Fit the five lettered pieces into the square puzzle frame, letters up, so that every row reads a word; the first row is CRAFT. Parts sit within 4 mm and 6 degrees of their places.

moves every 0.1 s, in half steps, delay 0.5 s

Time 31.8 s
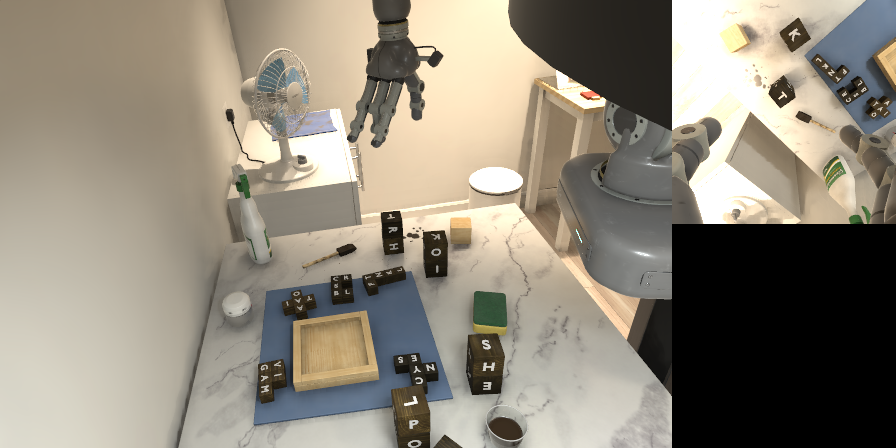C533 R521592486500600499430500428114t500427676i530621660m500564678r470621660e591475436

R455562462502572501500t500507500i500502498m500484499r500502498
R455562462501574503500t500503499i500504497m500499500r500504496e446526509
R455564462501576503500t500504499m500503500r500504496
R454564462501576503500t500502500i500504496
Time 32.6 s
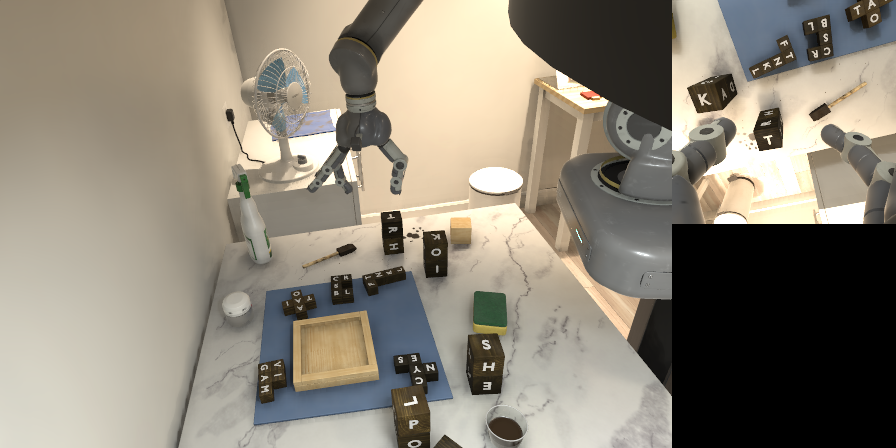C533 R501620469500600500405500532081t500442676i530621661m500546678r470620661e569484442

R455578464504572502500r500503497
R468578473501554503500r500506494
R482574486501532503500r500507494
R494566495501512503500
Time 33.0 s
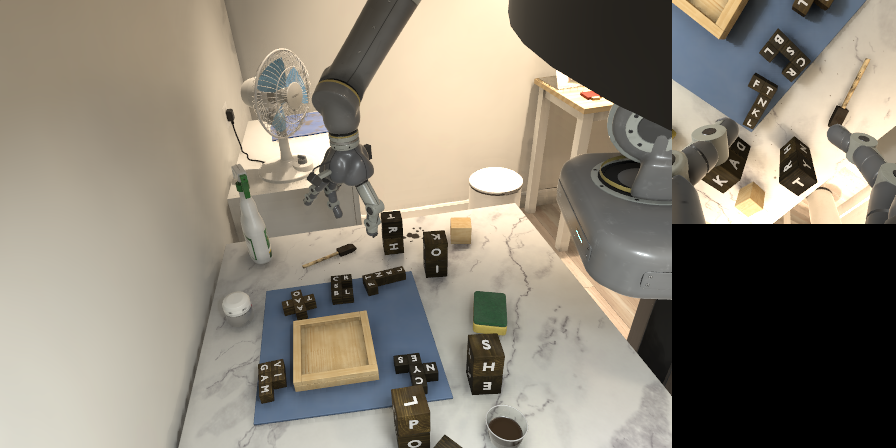C533 R491635461500600501441499580087t500443676i530625657m500554678r470619662e553491439

R497550497r500504497
R499528502501500503500r500503497
R501512503
R502504501500500500500
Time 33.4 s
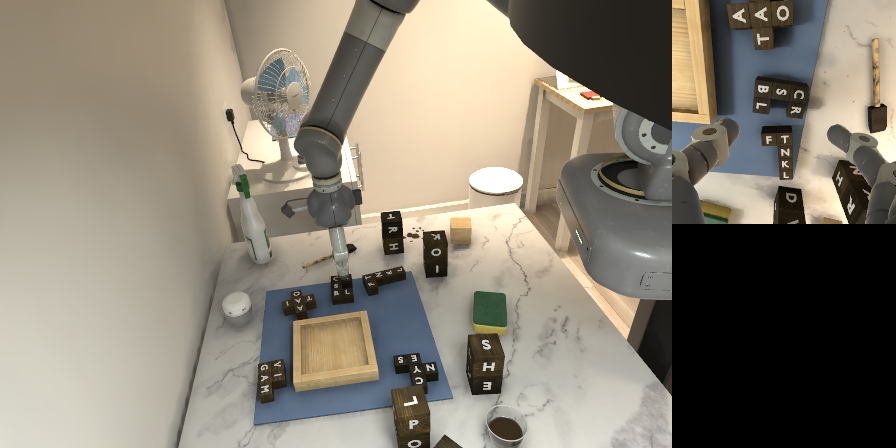C533 R481652453501600502491498600087t500444676i530625657m500554678r470618663e536503432

hold
hold
R501506498
R499514497
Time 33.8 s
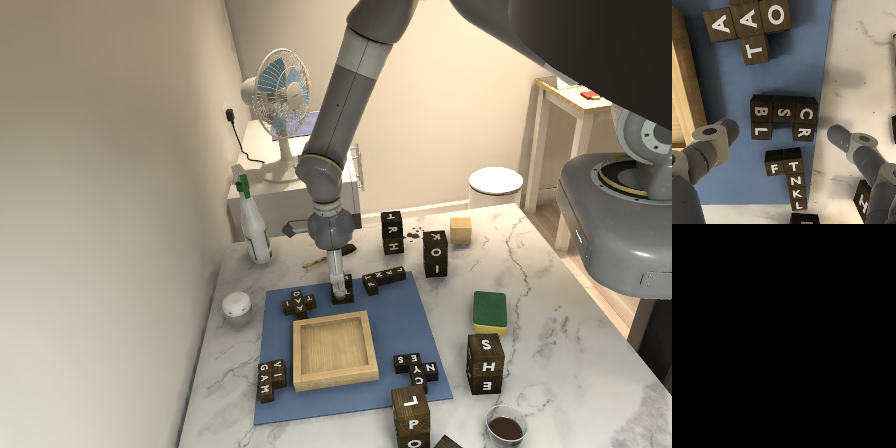C533 R480663452500600502497498600087t500444676i530625657m500554678r470623659e530511433

R498522499
R500524500
R500520500
R498510499
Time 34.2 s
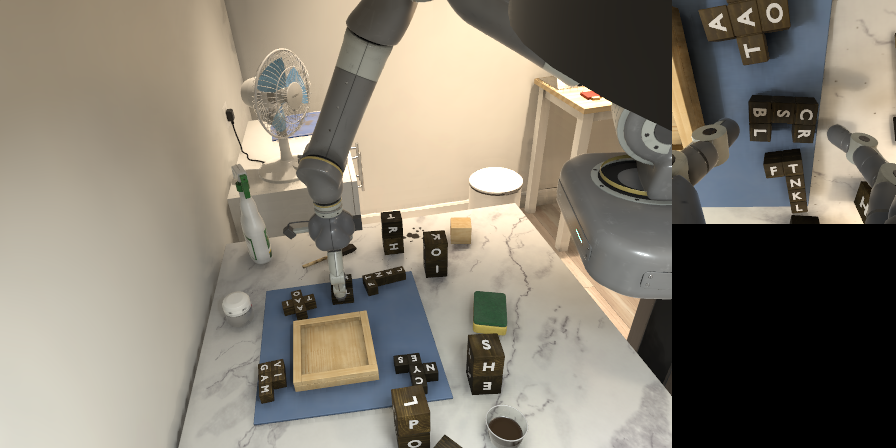C533 R480664452500600502497498600087t500444676i530625657m500554678r470625657e530511433

R500504500
hold
hold
hold
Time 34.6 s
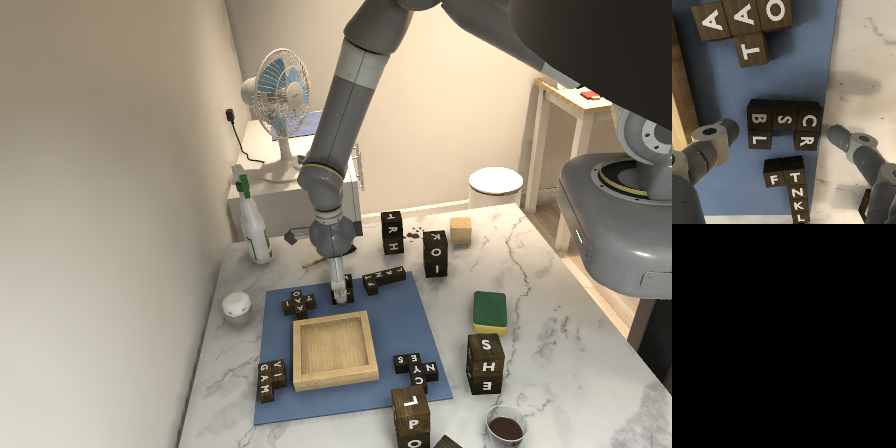C533 R480668452500600502497498600087t500444676i530625657m500554678r470625657e528514433

Rt500508500m500491500
R500502500t500512500m500488500
Rt500512500m500488500
Rt500502500i500499501m500497500r500499501
Rt500502500i500493506m500495500r500493506
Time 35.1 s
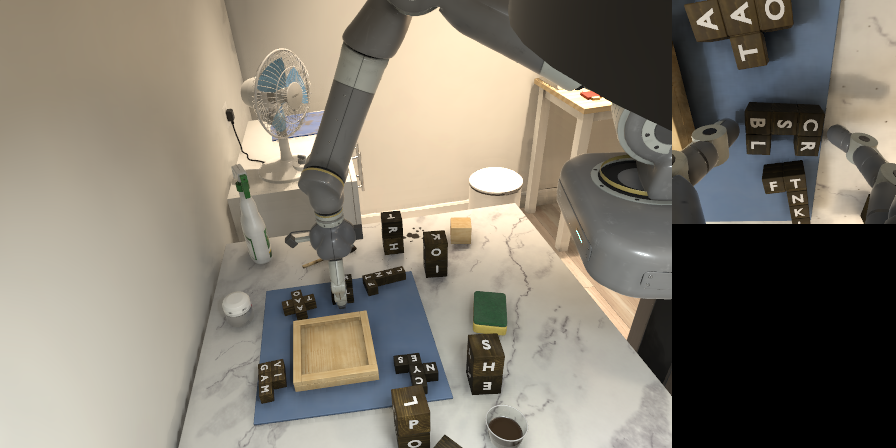C533 R480670452500600502497498600087t500444676i530625657m500554678r470625657e527515433

Rm500494499
Rt500504499i500492506m500493499r500492506
R501492498i500492506r500492506
R501482498i500492506r500492506
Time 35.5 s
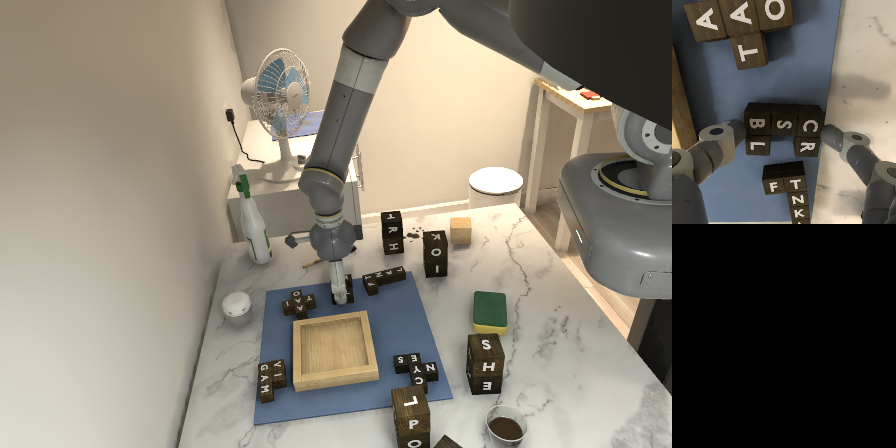C533 R480670452500600502497498600072t500451676i530625657m500546678r470625657e527515433

R501462498500504500500i500492505r500492505
R501448494500510500500i500493504r500493504
R500454480500526500500e516466479
R500470465500546500500
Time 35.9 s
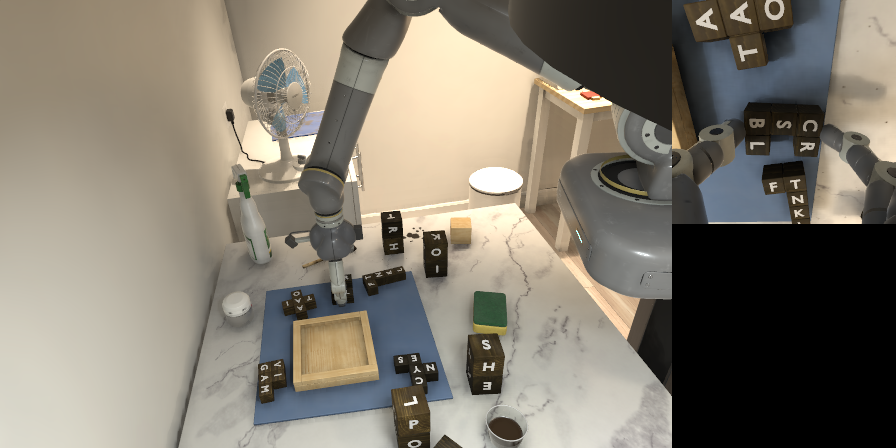C533 R480670452500600502497498600072t500451676i530617663m500546678r470617663e527515433

R500486452500570500500
R501496439501586498500t500504500i500499501r500499501
R500500432501594498500
R501500430500596500500
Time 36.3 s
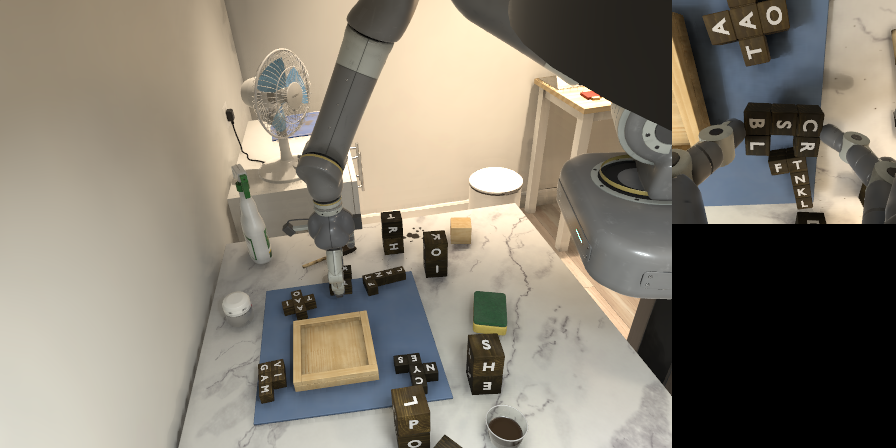C533 R480661451500600502503498600072t500451675i530607670m500546678r470607670e530510431

R503500434500592500500
R501500439500586500500
R502500451500568500500e499502449
R502502466501548498500e500502465
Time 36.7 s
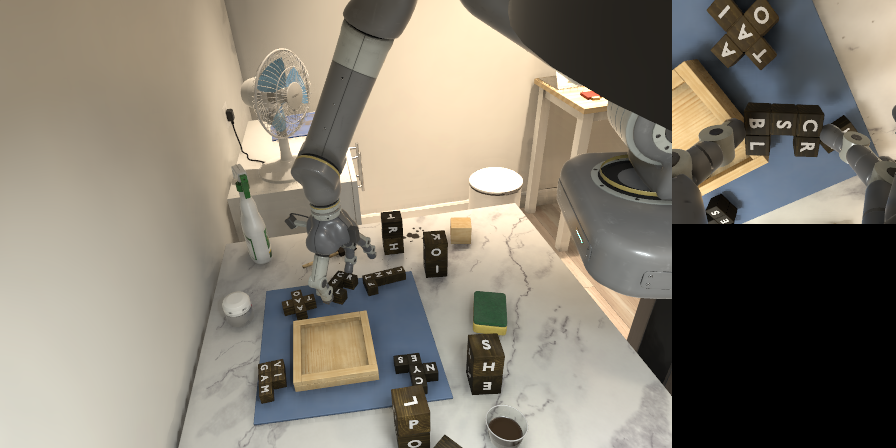C533 R480658439501600502557498582072t500451676i530606670m500546678r470606670e530506419

R501508483500526500500
R499512493500510500500
R499508497
R500502500
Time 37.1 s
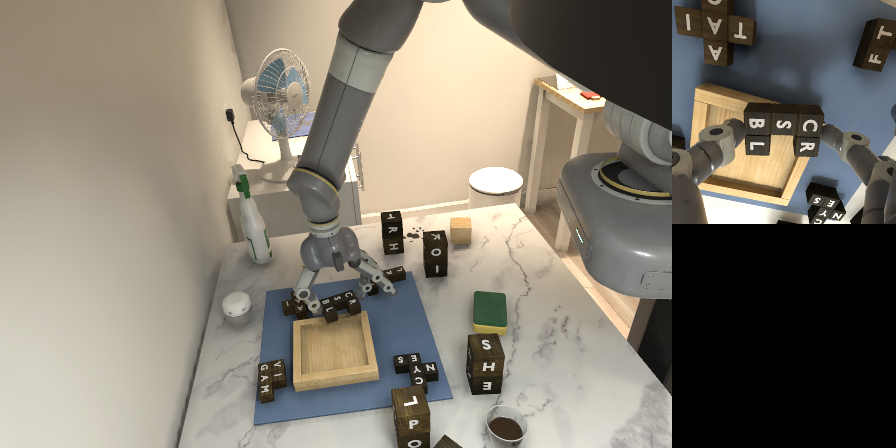C533 R481658425502600500596498526072t500451676i530606671m500546678r470606671e528506402

hold
hold
R500506500
R502512501500502500500
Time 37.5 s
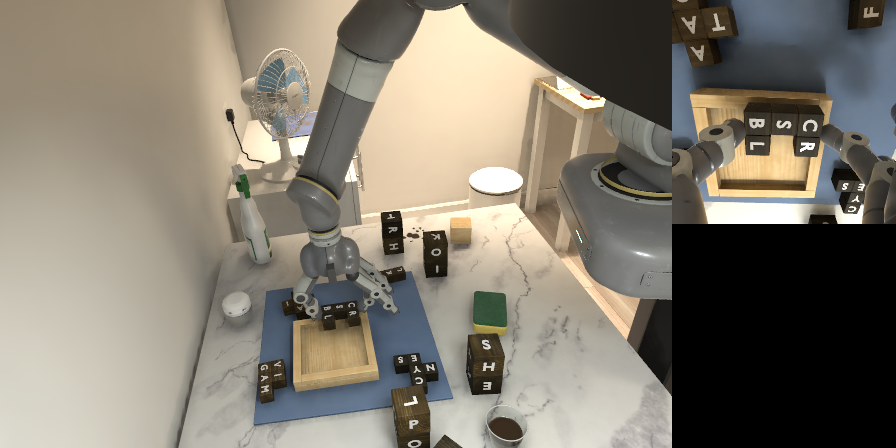C533 R481660421503600500600497508072t500451676i530606671m500546678r470606671e527507397

R502512501
R500510500
R502510501
R501510503
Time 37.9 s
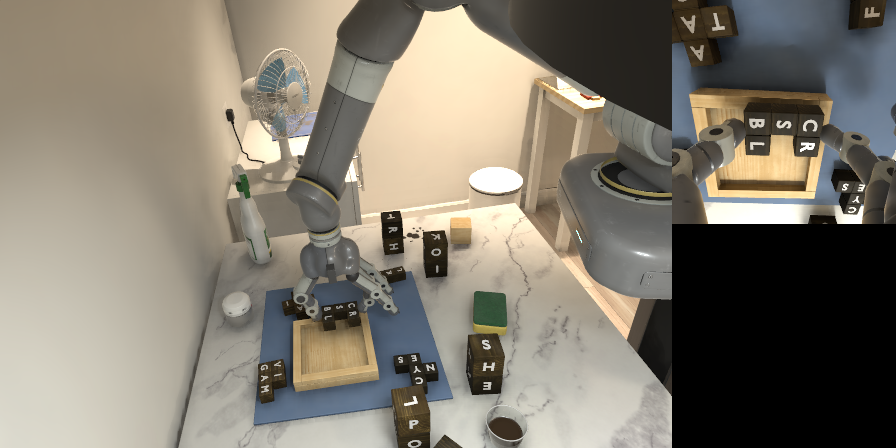C533 R481660421503600500600497509072t500451676i530606671m500546678r470606671e527508397

R501512503
R501510503
hold
hold
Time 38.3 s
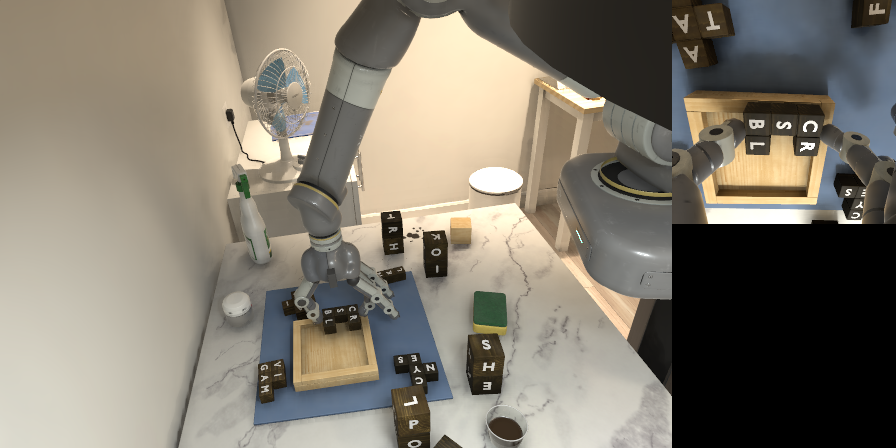C533 R481663421503600500600497508072t500451676i530606671m500546678r470606671e525509398

hold
R500500500497500501500
R499496502491500500500
R499490506478500499500
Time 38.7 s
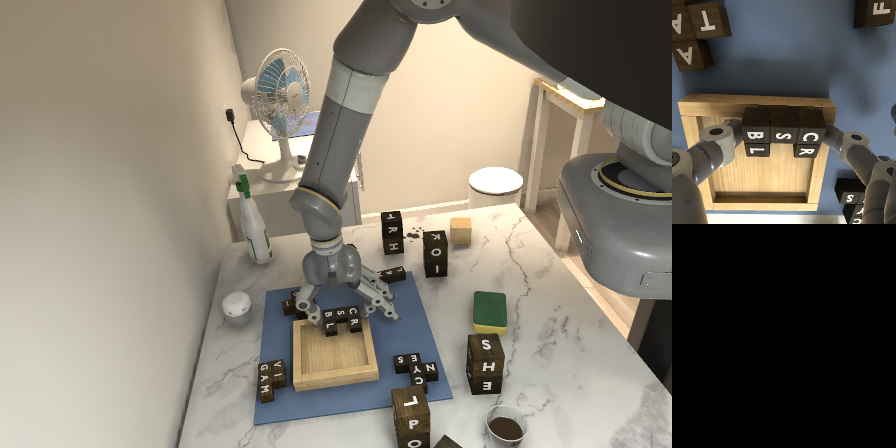C533 R481665421503600500600497508072t500451676i530606671m500545678r470606671e524511398

R500484509469500497500
R499480513462500496500
R500482511462500496500
R499486506472500498500
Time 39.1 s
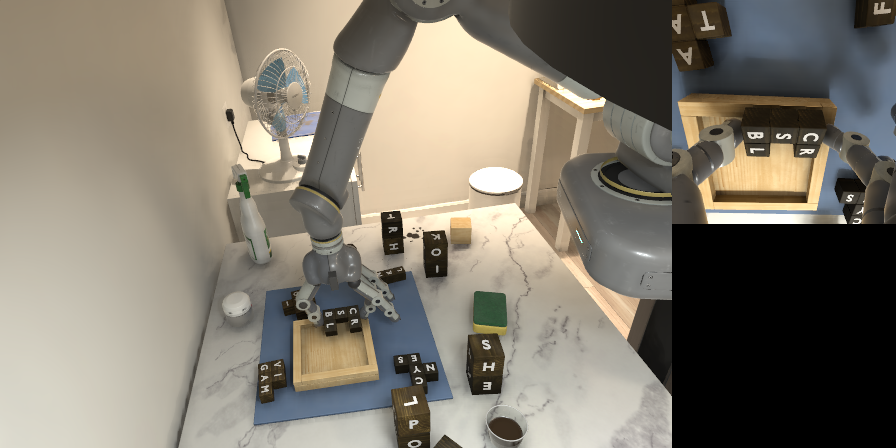C533 R481665421502600499600498508072t500451676i530606671m500545678r470606671e525511399

R498492504485500500500
hold
R500500500497500501500
hold
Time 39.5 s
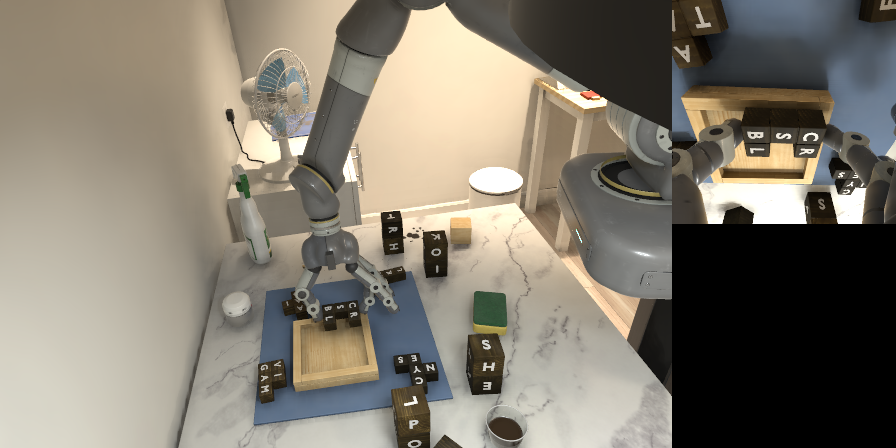C533 R481661423505597476600497508072t500451676i530606671m500545678r470606671e526510416

hold
R501514498498500499500
R500528500
R499524502
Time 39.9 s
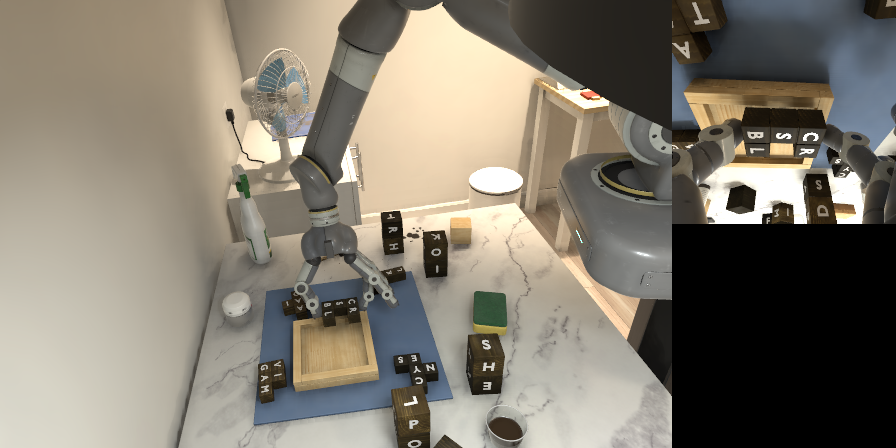C533 R481660423505594466600498509072t500451676i530606671m500545678r470606671e527512425

R500512500
R503506499
R502506501
hold
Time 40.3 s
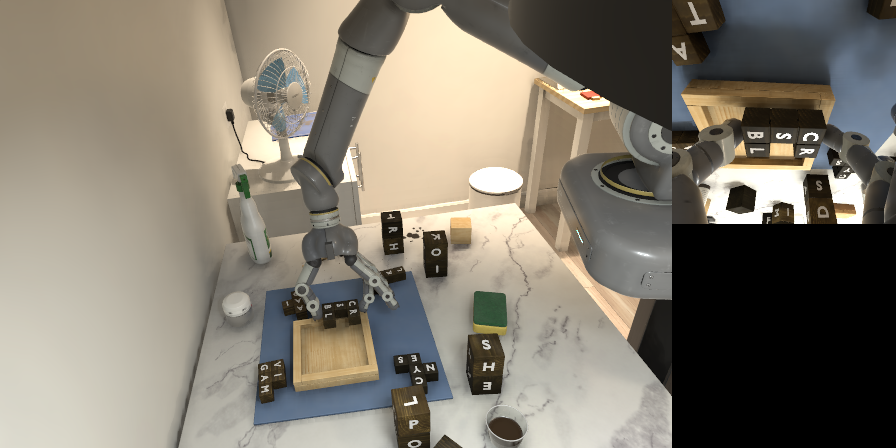C533 R481662423505594465600498509072t500451676i530606671m500545678r470606671e526513426

hold
hold
R500500500
R499498497496500498500
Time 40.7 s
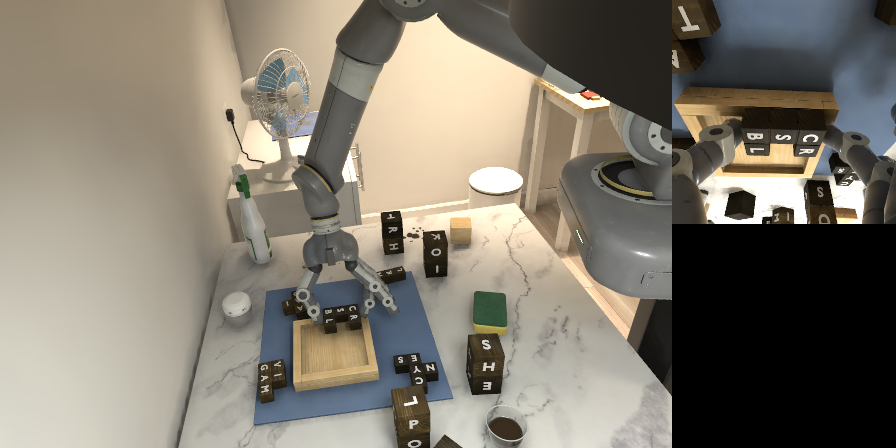C533 R481665423505594465600498509072t500451676i530606671m500545678r470606671e525516427

R501496494492500499500
R500494489487500499500
R500496489487500501500
R500498489487500499500
R501500494490502498500
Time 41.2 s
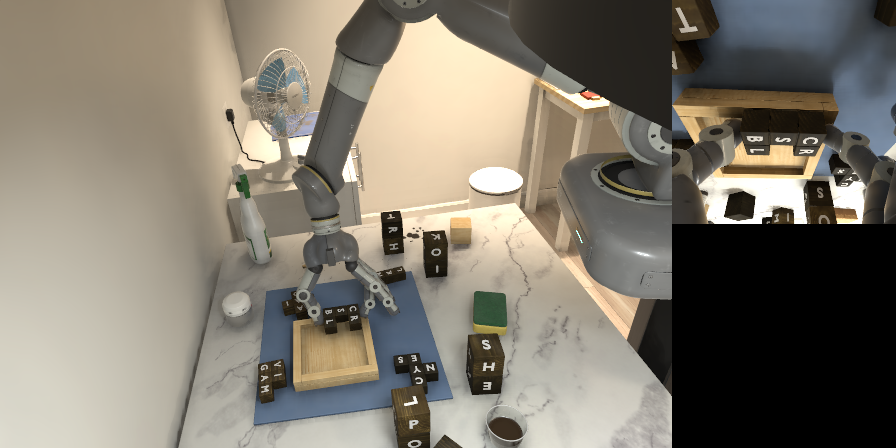C533 R481665423505594465600498509071t500451676i530606671m500545678r470606671e525516427

R500500496494500499500
hold
hold
hold
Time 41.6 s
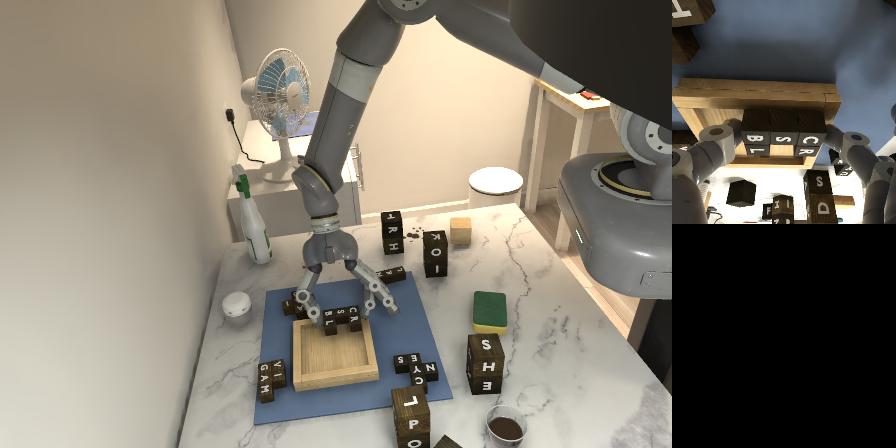C533 R481664421506590458600498509072t500451676i530606671m500546678r470606671e525517430

R500500500
R501502498502500501500
R501504498
R500504500
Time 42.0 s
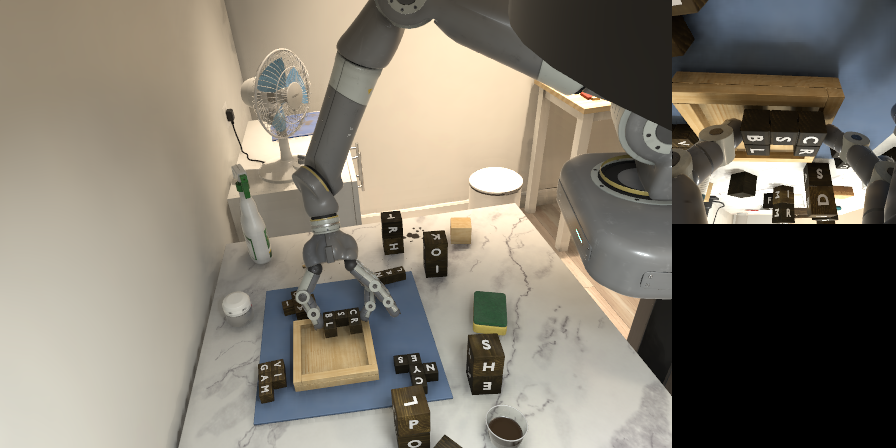C533 R482664420507588453600497509072t500451676i530606671m500546678r470606671e525519433

R500504500
R500504500
hold
hold
Rt500502500m500497500
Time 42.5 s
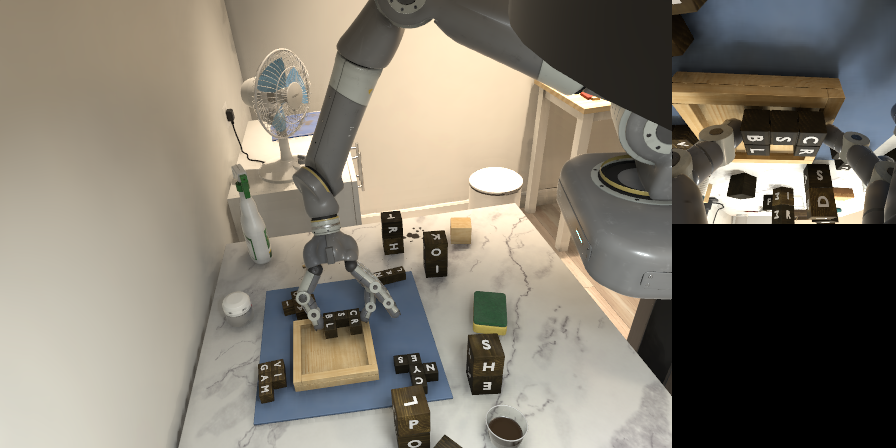C533 R482664420506589454600497509072t500451676i530606671m500546678r470606671e525519432

Rt500501500m500500501
Rt500498500m500502500
R500502500t500497500m500503500
Rt500496500m500504500
Rt500494500i500505497m500508500r500505497
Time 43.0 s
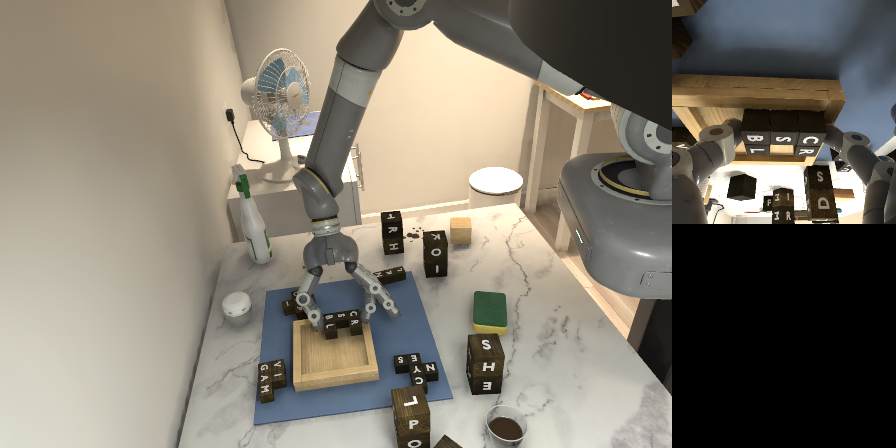C533 R482665420507589454600497509072t500450676i530606671m500546678r470606671e525519432

Rt500496500i500512492m500509500r500512492
Ri500514490m500509500r500514490
Ri500512491r500512491
Ri500508493m500500501r500508493
Ri500505496m500498500r500505496
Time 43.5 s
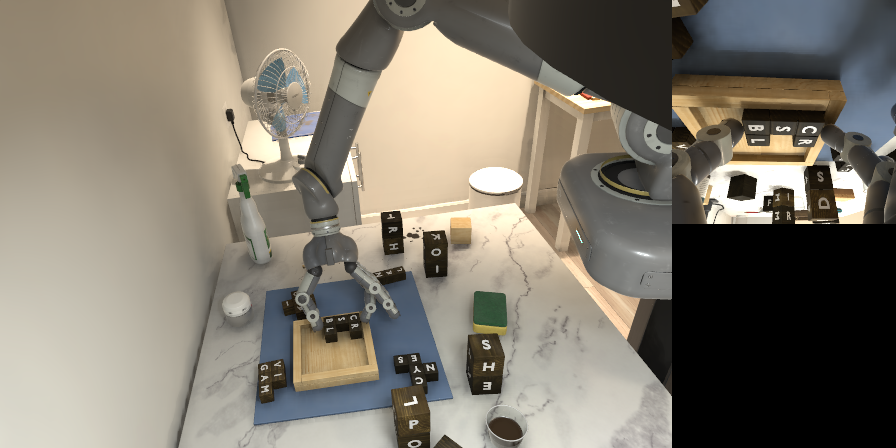C533 R481665420507589454600497509077t500447676i530606671m500547678r470606671e524519432

Ri500503497r500503497
hold
Rm500499500
hold
